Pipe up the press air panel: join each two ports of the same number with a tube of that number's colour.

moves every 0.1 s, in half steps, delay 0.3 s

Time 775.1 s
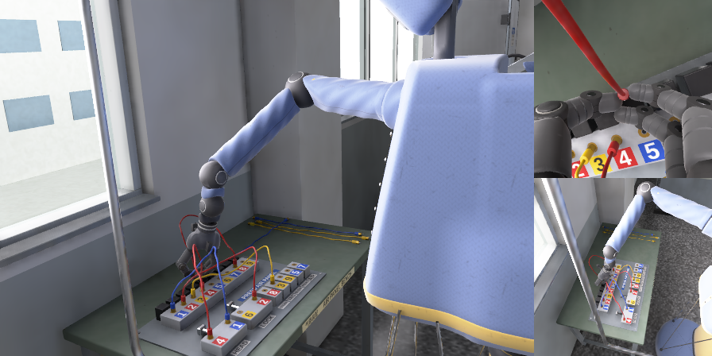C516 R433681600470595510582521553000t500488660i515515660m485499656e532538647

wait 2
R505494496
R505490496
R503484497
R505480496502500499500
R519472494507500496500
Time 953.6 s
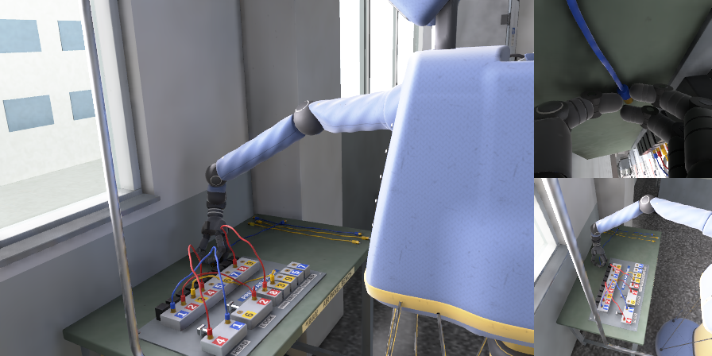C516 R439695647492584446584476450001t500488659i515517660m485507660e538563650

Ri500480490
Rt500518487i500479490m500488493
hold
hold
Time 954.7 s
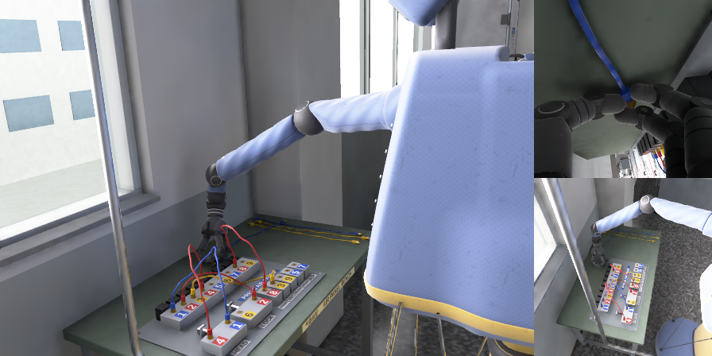C516 R439694647492584446584477451000t500491658i515516660m485500657e539561651

R472430450540464502500t500508495i500488494
R465448435543454503500t500509494m500497498e439434460
R465470429542448506500t500510494i500487494m500495498e441460460
R467484427539444511500e451476465
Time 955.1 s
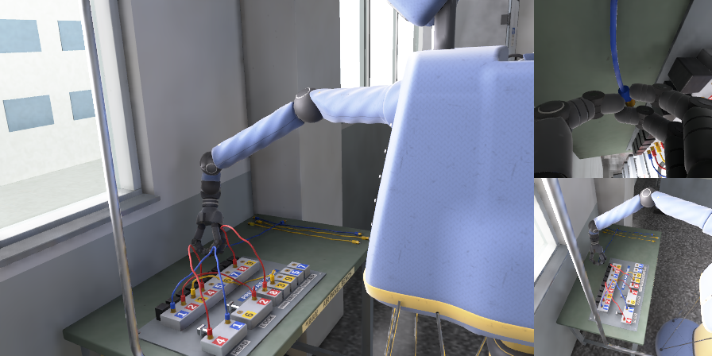C516 R436681643496592461590486459000t500490658i515516660m485501657e536544650

R467484427536444516500m500496498
R474492424535446518500
R481494424530448522500
R487500424524450524500e505508503
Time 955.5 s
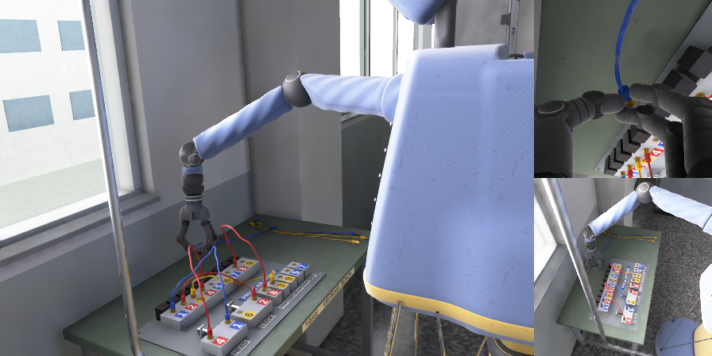C516 R428675629499600491600501496000t500490659i515516660m485500658e527534644

R503512428520456523500e525546521
R511516434515464521500e529548525
R509508447507472517500e520528517
R506506465503482510500e509516510
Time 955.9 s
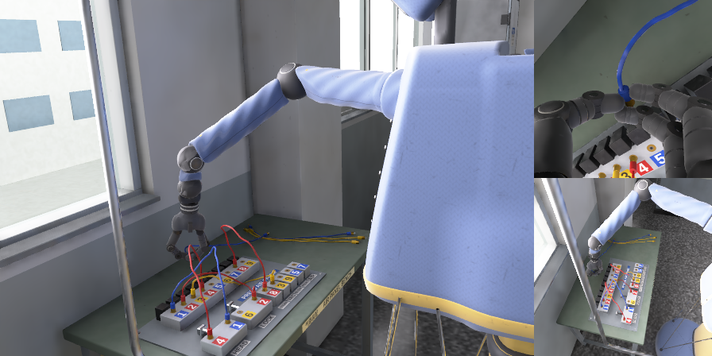C516 R424675614482598509592514536000t500490659i515516660m485500658e528535644

R503504482501492504500
Rt500509494
Rt500506497i500490495m500499499
hold
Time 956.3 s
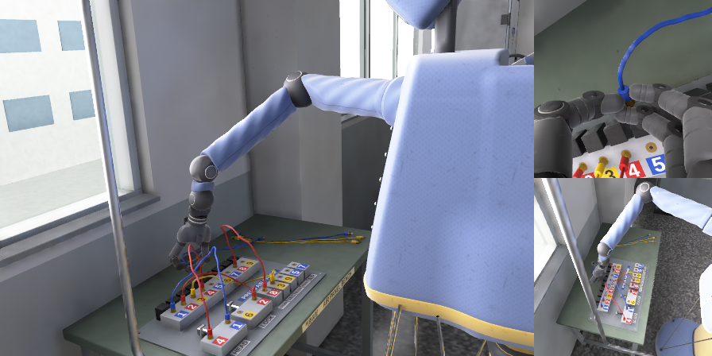C516 R425677604470595510582520553000t500490659i515516660m485500658e530537646

hold
Rt500505497i500491495m500500499
Rt500503498i500492496m500501500
R499496498
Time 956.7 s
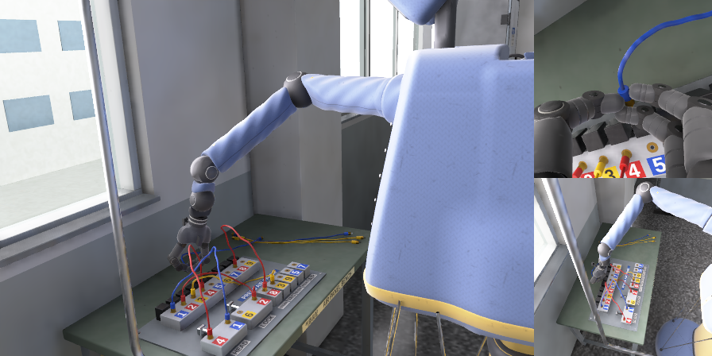C516 R425678604470595510582521553000t500490659i515516661m485501658e530538646

hold
hold
hold
Rt500505497i500491495m500499499
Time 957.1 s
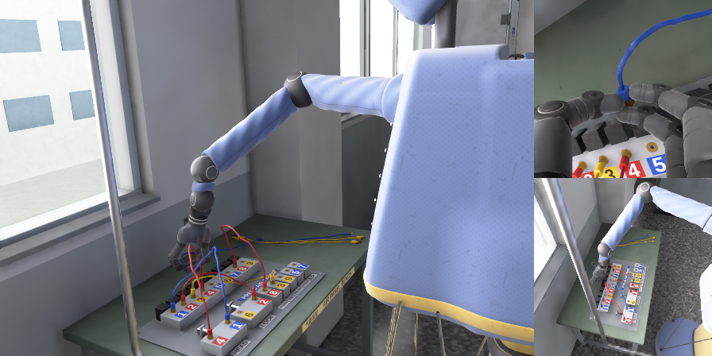C516 R425678604470595510582521553000t500490659i515516661m485502658e530538646

Rt500506497m500498499
Rt500504498i500492496m500499500
R505500494
R515516487
R524528482
R521522485t500505497i500491495m500499499
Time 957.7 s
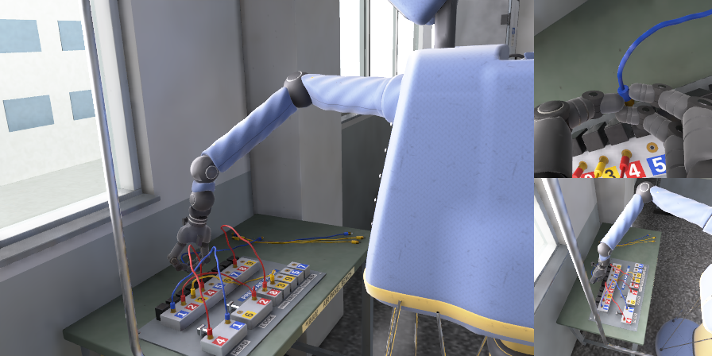C516 R426678604470595509582521553000t500490659i515516661m485502658e530538646

R514508491t500506497i500490495m500498499
R508500493
R506498494t500505498i500491495m500499500
R508496493t500503498i500492495m500501500
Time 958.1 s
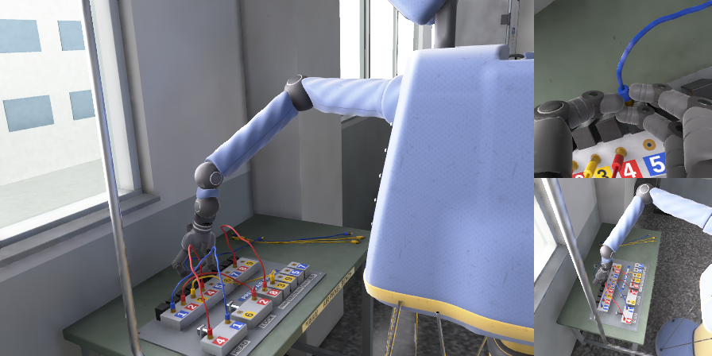C516 R430683602470595510582521553000t500490659i515516661m485502658e531541647

R510498493
R508496493t500505497m500499499
R508494493t500505498i500492496m500499500
R508492493
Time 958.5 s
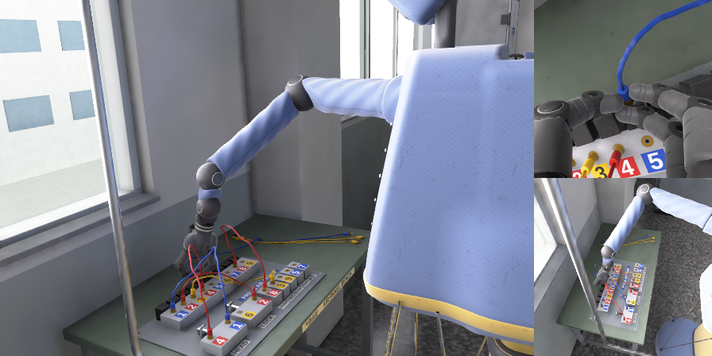C516 R431683601470595510582521553000t500489659i515516660m485502658e531541647

R510492493t500506497
R508492493t500508495i500491495m500498498
R506494494t500507496i500492496m500499499
R505496494t500506496i500493496
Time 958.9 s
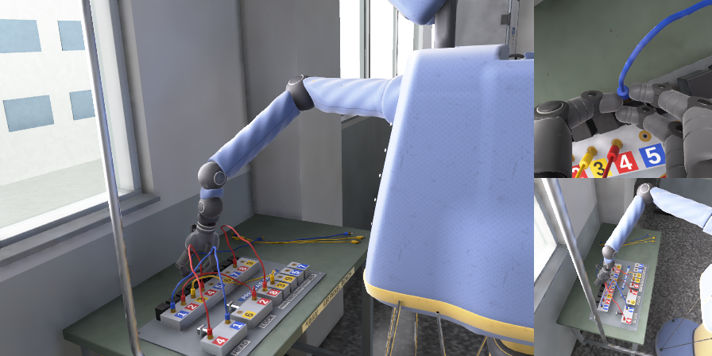C516 R433682600470595510582521553000t500488661i515515660m485502658e532540648

R505496494t500507496i500492496
Rt500506496
Ri500493496
hold
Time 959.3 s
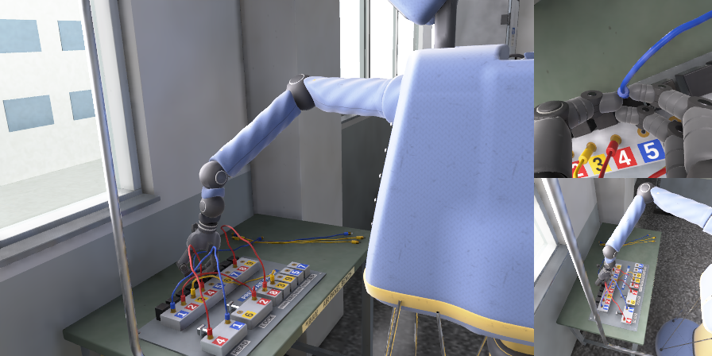C516 R434682599470595509582521553000t500488661i515516660m485501658e533540648

hold
hold
hold
hold
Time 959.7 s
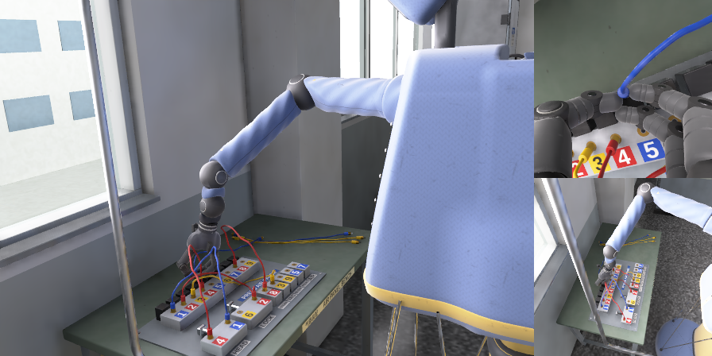C516 R434682599470595509582521553000t500488661i515516660m485501658e533540648

Rt500509494i500491496m500498499
Rt500512492i500488494m500496497
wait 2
R501494497t500512492m500496498
R501490497
R501484497
R503480495503502501500
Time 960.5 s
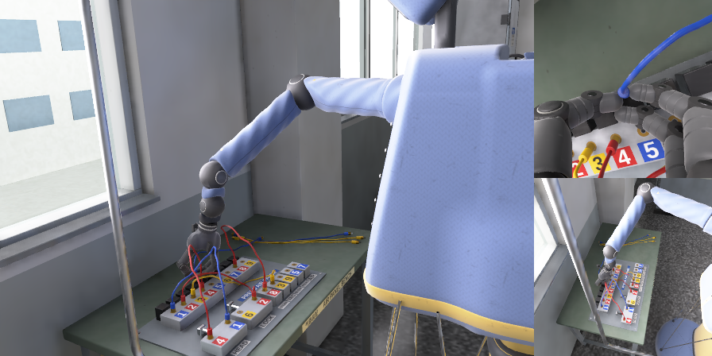C516 R434682599470595509582521553000t500488660i515516660m485501658e533540648

R508482493507514502500
R512486492513526502500e470494478
R515488489518532503500t500514491i500487494m500496497e454494466
R516486491520536504500t500516489i500485493m500494496e447496458
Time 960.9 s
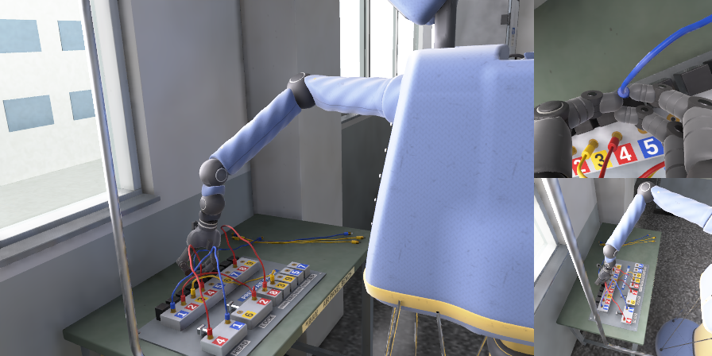C516 R434679599470595511583521551000t500488660i515516660m485500658e532538648

R516490491518532503500t500518487i500483491m500492494e449502457
R514494491513524500500t500520485i500481490m500490493
R505488496508514500500t500522483i500479488m500489492
Rt500523481i500477487m500488491
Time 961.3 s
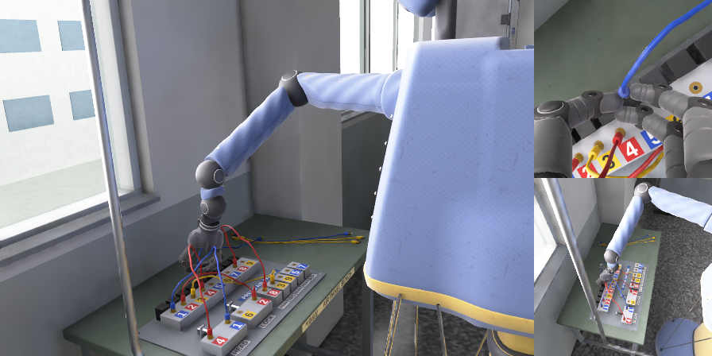C516 R437677598471591529593519532000t500489661i515516661m485500658e522537640

R503498497502502499500t500521484i500480489m500490493
Rt500518486i500481490m500492494
Rt500515489i500484492m500495496
Rt500513491i500486494m500497497
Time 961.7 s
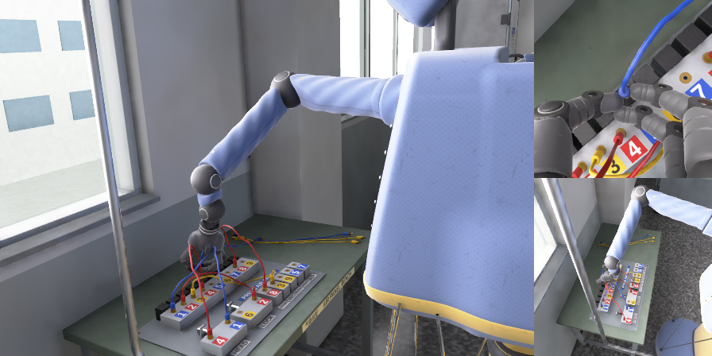C516 R439675598474590535595518525000t500489661i515517661m485499658e519537637

hold
hold
R484496488499500498500
R466494477
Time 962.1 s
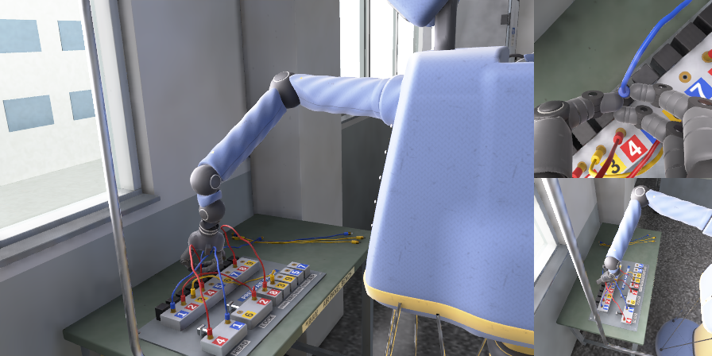C516 R439675598474590536595517525000t500489661i515516661m485500658e519537637

R453494469497500497500
R457496469497500497500
R500498492
R543502512504500499500
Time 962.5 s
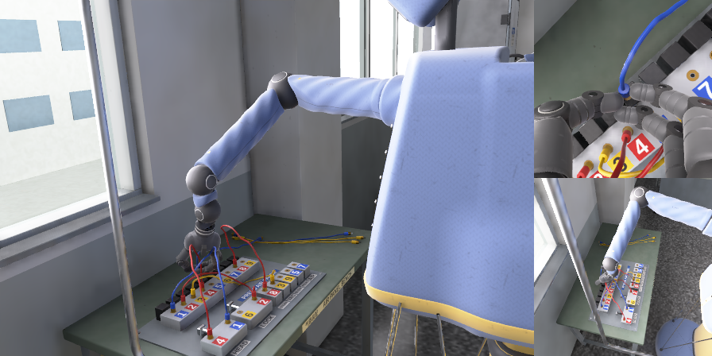C516 R434675595475590535595516525000t500489660i515517661m485500658e514538633

R562506512506500500500e515500516
R558508497508500500500m500496497e503502503
R547512483508500500500e489508491
R537516476508500498500i500487494e485514484
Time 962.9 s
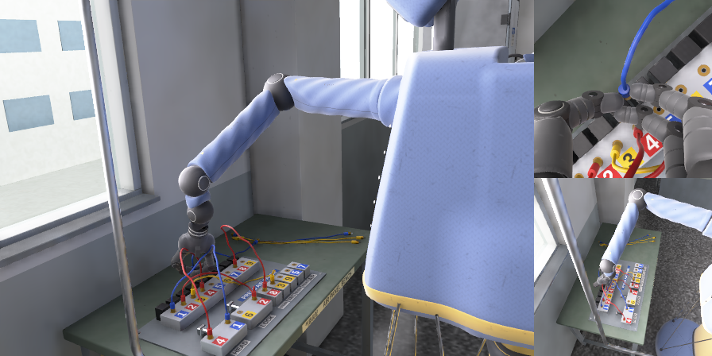C516 R436676594477591535596515525000t500489660i515517661m485500658e515537634

R522516483
R508512493t500515489i500485493m500494496
hold
Rt500513491i500487494m500496497
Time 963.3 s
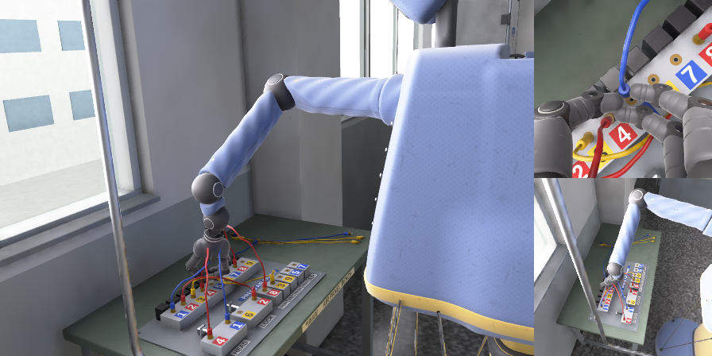C516 R445680591477589540596513526000t500489660i515517661m485500658e513540632

R499498496
hold
hold
hold
